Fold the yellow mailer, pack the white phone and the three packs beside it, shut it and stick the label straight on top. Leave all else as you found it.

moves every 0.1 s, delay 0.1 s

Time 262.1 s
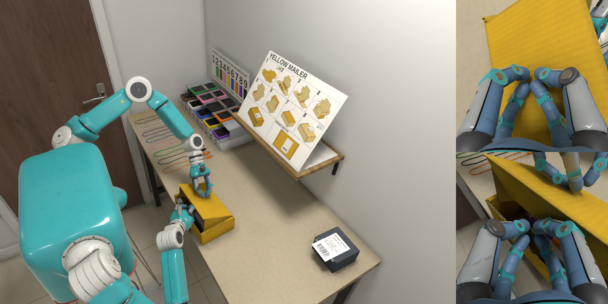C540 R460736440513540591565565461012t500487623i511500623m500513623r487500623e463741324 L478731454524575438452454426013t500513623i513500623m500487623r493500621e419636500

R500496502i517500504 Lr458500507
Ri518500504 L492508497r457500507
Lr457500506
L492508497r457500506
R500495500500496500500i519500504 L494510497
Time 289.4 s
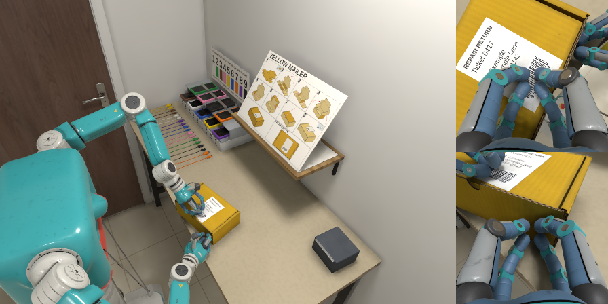C540 R478751418529531591561567458012t500487623i513500623m500513623r487500623e464712300 L474739440558578477526456414010t500513623i513500623m500490622r489500622e409660505

L509503490m500496502r497500502
L509503490m500494503r496500502
L509503491r495500503
L511503494m500492504r494500503
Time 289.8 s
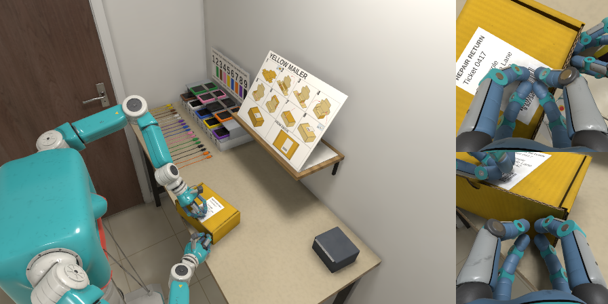C540 R478751418529531591561567458012t500487623i513500623m500513623r487500623e464712300 L477739436558578477526456414008t500513623i513500623m500491621r491500621e412661501

L515502502m500491504r493500503
L518502510r492500503
L519502516m500490504r492500503e501497497
L519503518m500490504r493500503
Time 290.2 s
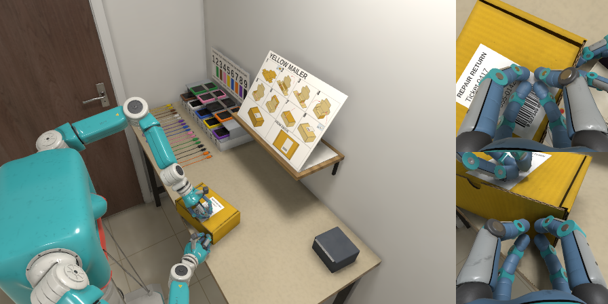C540 R478751418529531591561567458012t500487623i513500623m500513623r487500623e464713300 L483739437558578477526456414010t500513623i513500623m500490622r489500622e413660499

L519503519
R501499500 L519503519m500490505r493500504
L517503519m500489505
L512504519
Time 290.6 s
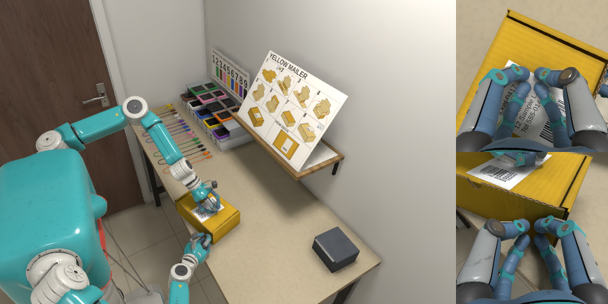C540 R478751418529531591561567458012t500487623i513500623m500513623r487500623e464712300 L491738444558578477526456414011t500513623i513500623m500488623r487500623e413659498

L502505521
L491505522e492498513
L484505520
L482505514m500489504
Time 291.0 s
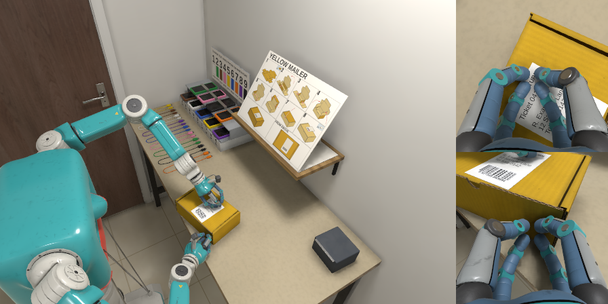C540 R478751418529531591561567458012t500487623i513500623m500513623r487500623e464712300 L491738451558578477525456414012t500513623i513500623m500488623r487500624e410658503

L480506503
L479506492r493500502
L478505486m500488503
L478505483
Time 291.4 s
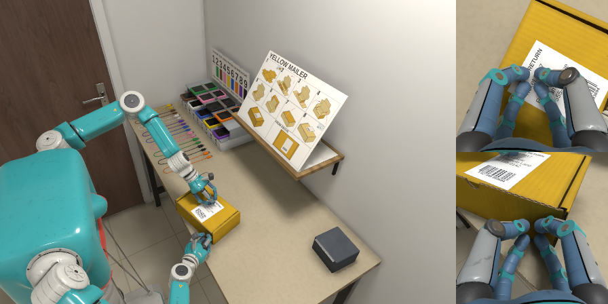C540 R478751418529531591561567458012t500487623i513500623m500513623r487500623e464712300 L484738451558578478525456414012t500513623i513500623m500488623r487500623e407659507

L478505483
L478504484e500504501
L480501486
L483496488m500490504
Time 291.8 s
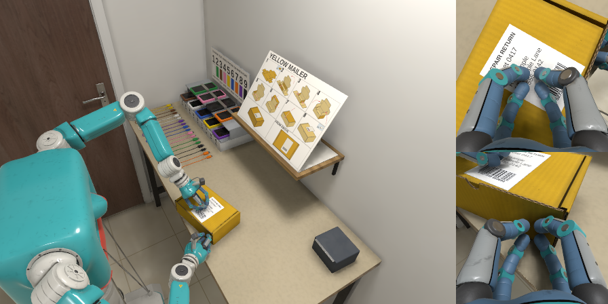C540 R478751418529531591561567458012t500487623i513500623m500513623r487500623e464712300 L476738445558578478526456414014t500513623i513500623m500486623r486500624e407659508

L488485494500500501500
L493477500m500495503r501500500
L496481502m500504499r505500498
L498492501m500509497
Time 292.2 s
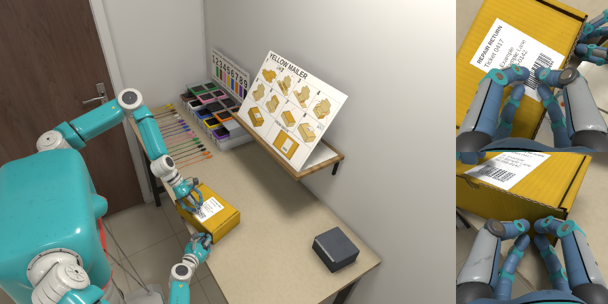C540 R478751418529531591561567458012t500487623i513500623m500513623r487500623e464712300 L471732443558579478526457414023t500513623i513500623m500477627r482500625e404655509

hold
Lm500506498r502500499
hold
hold
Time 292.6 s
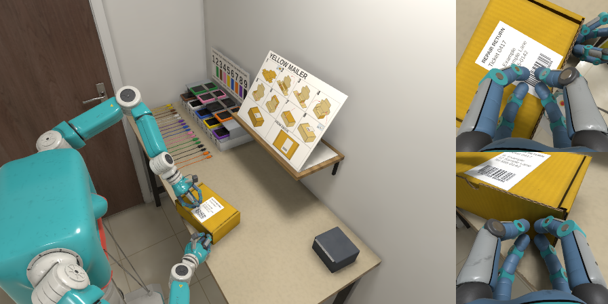C540 R478751418529531591561567458012t500487623i513500623m500513623r487500623e464712300 L471731443557579478526457414013t500513623i513500623m500487624r487500623e404654509

R499498500
R498498499
hold
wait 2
R500491485t500491500i509500500m500509500r491500500 L489488510t500508500i509500500m500492500r492500500
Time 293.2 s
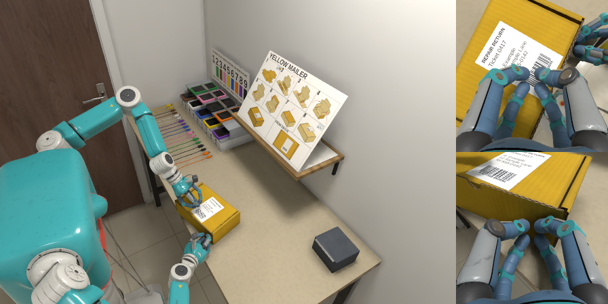C540 R478751417529531591561567458012t500487623i513500623m500513623r487500623e464712299 L471731443557579478526457414013t500513623i513500623m500487624r487500623e404654509

R502483471500499500500t500483500i517500500m500517500r483500500 L478478521t500517500i517500500m500483500r484500500e475480519
R508477467498496500500t500476500i525500500m500524500r476500500 L470476528500498499500t500524500i524500500m500476500r476500500e467480524
R518475471497492501500t500481500i521500501m500521500r479500500 L467481532500496499500t500520500i521500500m500479500r479500500e462487527
R528473477495489501500i514500500 L466486537499494498500e456493530
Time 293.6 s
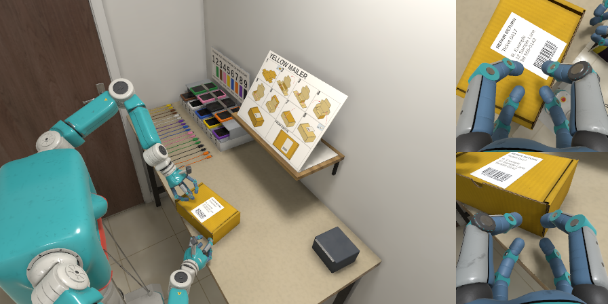C540 R481744406525533591563566459048t500468623i530500623m500530623r470500623e463699288 L462724453559578479527456414048t500532623i530500623m500470624r470500623e391647519

R534472479494487501500t500495500 L464490539499494498500e452496529
R537470479494486500500 L462490539499493498500e447498527
R536470479494486501500i501500500 L463490539499493498500e443499523
R536470479494486501500 L463490539499493498500e439499518
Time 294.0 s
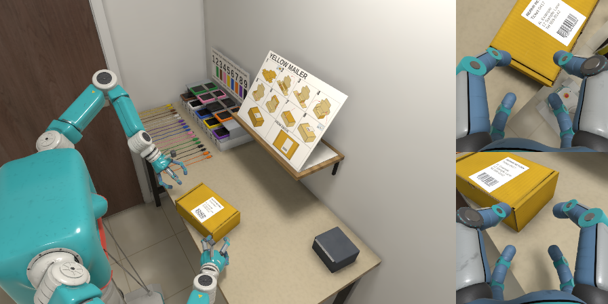C540 R495733397507541591569564466066t500460623i540500623m500540623r460500623e466678288 L447719470563576484534454418066t500540623i540500623m500461624r460500623e368646531

R533472481494486501500 L466490536500494498500e440500513
R520482487496491501500 L479493522500496498500e462501506
L493497507
hold
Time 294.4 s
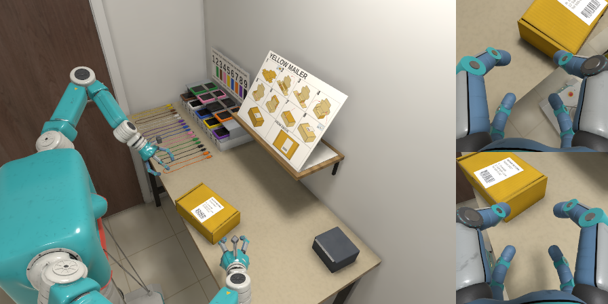C540 R506724390493547588573563473066t500460623i540500623m500540623r460500623e468671290 L436716483567574488538452421066t500540623i540500623m500461624r460500623e351646534

R500500500
L499499501
hold
hold
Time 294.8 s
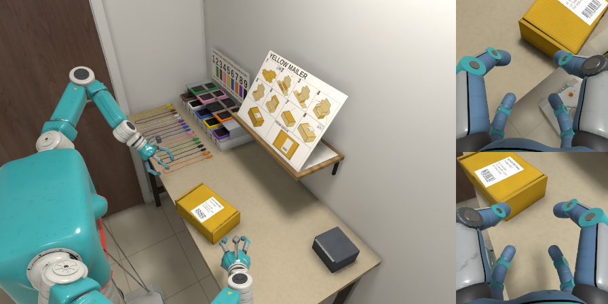C540 R506724390493547588573563473066t500460623i540500623m500540623r460500623e468672290 L436716483566574488539453421066t500540623i540500623m500461624r460500623e351646534

hold
hold
hold
hold
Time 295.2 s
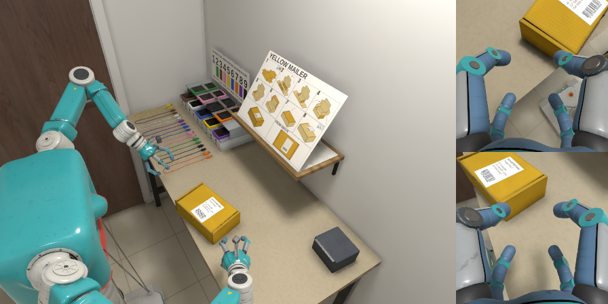C540 R506724390493547588573563473066t500460623i540500623m500540623r460500623e468672290 L436716483566574488539453421066t500540623i540500623m500461624r460500623e351646534

hold
hold
hold
hold
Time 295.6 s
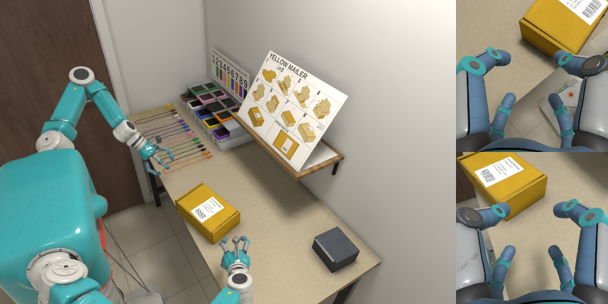C540 R506724390493547588573563473066t500460623i540500623m500540623r460500623e468672290 L436716483566574488539453421066t500540623i540500623m500461624r460500623e352646534

hold
hold
hold
hold
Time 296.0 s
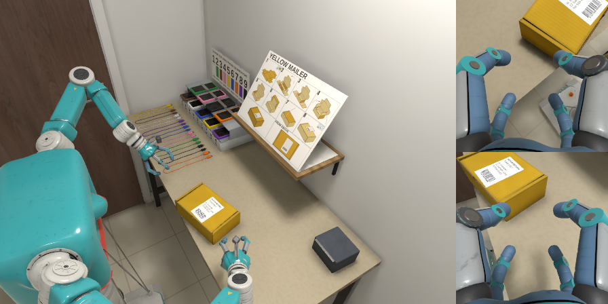C540 R506724390493547588573563473066t500460623i540500623m500540623r460500623e468672290 L436716483566574488539453421066t500540623i540500623m500461624r460500623e352646534

done
